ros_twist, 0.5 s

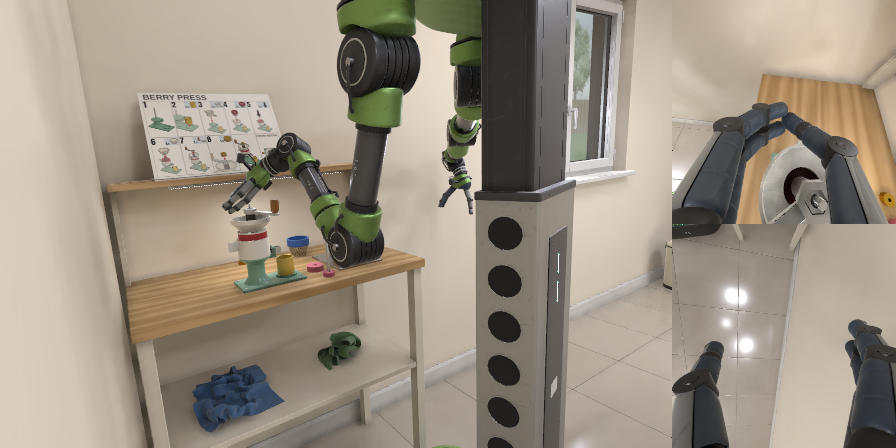R 424 -768 975, 16 14 -98, 99 -7 16, 126, tips 0 -75 146, 12 74 147, -12 74 147. L 559 284 1132, 21 75 -62, 96 -26 0, 0, tips 0 6 145, 12 -5 146, -12 -5 146. Base. Camera -379 836 1255, 69 -70 -18, -72 -69 -7

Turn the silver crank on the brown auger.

right_twist: {linear: {x: 0.000, y: 0.000, z: 0.000}, angular: {x: 0.00, y: 0.00, z: 0.00}}
right_gripper: {position: 0.126}
right_thumb: {thumb_x: 0.000, thumb_y: 0.000, thumb_z: 0.000}
right_index: {index_x: 0.000, index_y: 0.000, index_z: 0.000}
right_middle: {middle_x: 0.000, middle_y: 0.000, middle_z: 0.000}
left_twist: {linear: {x: -0.057, y: -0.170, z: 0.114}, angular: {x: -0.15, y: 0.01, z: 0.40}}
left_gripper: {position: 0.042}
left_thumb: {thumb_x: 0.000, thumb_y: 0.041, thumb_z: 0.001}
left_index: {index_x: 0.000, index_y: -0.043, index_z: 0.002}
left_middle: {middle_x: 0.000, middle_y: -0.040, middle_z: 0.002}
cmd_vel: {linear: {x: 0.000, y: 0.000}, angular: {z: 0.000}}
